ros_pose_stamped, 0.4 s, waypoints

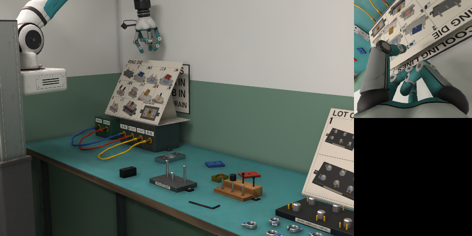R 763 10 440, 13 -3 -99, 97 -22 13, 46, tips 0 -36 147, -22 7 85, 17 23 147, -17 23 146, 14 6 110. Base. Camera -1029 -1498 531, 79 59 -18, 60 -80 -1
pose: {position: {x: 0.7630, y: 0.0098, z: 0.4399}, orientation: {x: 0.781, y: 0.621, z: 0.042, w: 0.051}}
gripper: {position: 0.0463}
thumb: {thumb_x: 0.0000, thumb_y: -0.0364, thumb_z: 0.1466}
index: {index_x: -0.0218, index_y: 0.0071, index_z: 0.0852}
middle: {middle_x: 0.0168, middle_y: 0.0232, middle_z: 0.1469}
ring: {ring_x: -0.0169, ring_y: 0.0229, ring_z: 0.1462}
little: {little_x: 0.0142, little_y: 0.0057, little_z: 0.1096}
base: {forward: 0.0000, left: 0.0000, turn_left: 0.000}

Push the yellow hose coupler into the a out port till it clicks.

pose: {position: {x: 0.7859, y: 0.0050, z: 0.4385}, orientation: {x: 0.781, y: 0.620, z: 0.045, w: 0.055}}
gripper: {position: 0.0461}
thumb: {thumb_x: 0.0000, thumb_y: -0.0365, thumb_z: 0.1464}
index: {index_x: -0.0198, index_y: 0.0068, index_z: 0.0933}
middle: {middle_x: 0.0164, middle_y: 0.0227, middle_z: 0.1471}
ring: {ring_x: -0.0170, ring_y: 0.0229, ring_z: 0.1462}
little: {little_x: 0.0203, little_y: 0.0066, little_z: 0.0962}
base: {forward: 0.0004, left: 0.0001, turn_left: 0.000}
